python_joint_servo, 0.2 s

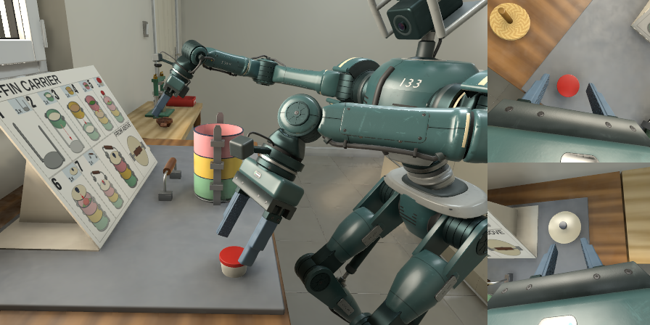R joints 96 56 -83 78 -107 73 34, 634 -396 139, 56 -8 -82, -17 -99 -1, 45. L joints 98 46 -97 93 -110 71 57, 602 243 64, 49 6 -87, 10 -100 -1, 72. Torso joints 249. Base. Camera 754 647 349, -35 -87 -34, -93 36 4
right.servo_j([1.677, 0.973, -1.453, 1.365, -1.868, 1.269, 0.588])
right.gripper.move(0.045)
left.servo_j([1.704, 0.797, -1.696, 1.622, -1.916, 1.239, 0.994])
left.gripper.move(0.072)
torso.move(0.249)
base.move(0.000, 0.000, 0.000)

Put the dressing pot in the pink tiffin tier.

left.servo_j([1.672, 0.797, -1.706, 1.624, -1.944, 1.210, 1.010])
left.gripper.move(0.069)
